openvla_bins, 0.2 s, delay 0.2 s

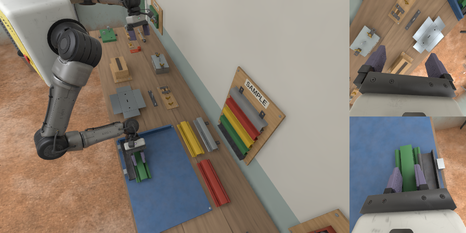R -170 215 951, 27 96 -3, -92 26 -28, 31. L -191 -450 1102, 18 83 52, -61 51 -60, 94. Base. Camera 920, 5 -63 -77

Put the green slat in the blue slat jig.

126 124 131 128 128 128 3 128 128 128 128 128 128 255 128 128 128
